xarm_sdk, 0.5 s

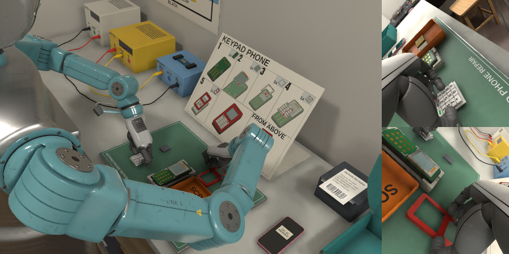R 526 -60 13, 0 0 -100, 1 100 0, 27, tips 16 18 107, 16 75 108, 6 44 73. L 375 111 16, 0 1 -100, -1 100 1, 19, tips 17 -22 106, 17 -68 107, 6 -44 72. Base. Camera -11 -621 789, 48 62 -62, 81 -59 4
right.set_servo_cartesian([526.2, -59.8, 13.0, 179.8, -0.1, 179.7])
right.set_gripper_position(236)
right.move_thumb(16.1, 17.9, 106.8)
right.move_index(16.2, 75.5, 107.7)
right.move_middle(6.2, 43.8, 73.1)
left.set_servo_cartesian([374.9, 110.9, 16.5, 179.6, -0.1, -179.6])
left.set_gripper_position(166)
left.move_thumb(16.6, -21.9, 106.3)
left.move_index(17.3, -67.7, 107.4)
left.move_middle(6.4, -43.6, 71.6)
base.move(0.0, 0.0, 0.0)

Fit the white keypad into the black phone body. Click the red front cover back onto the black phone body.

right.set_servo_cartesian([524.2, -61.1, 39.9, 179.8, -0.1, 179.7])
right.set_gripper_position(105)
right.move_thumb(17.0, 24.1, 105.8)
right.move_index(17.3, 68.5, 105.9)
right.move_middle(6.2, 43.8, 67.2)
left.set_servo_cartesian([375.0, 107.3, 41.1, 179.6, -0.1, -179.6])
left.set_gripper_position(28)
left.move_thumb(17.0, -27.0, 104.9)
left.move_index(17.6, -63.0, 106.8)
left.move_middle(6.5, -43.7, 67.7)
base.move(0.1, 0.1, 0.0)
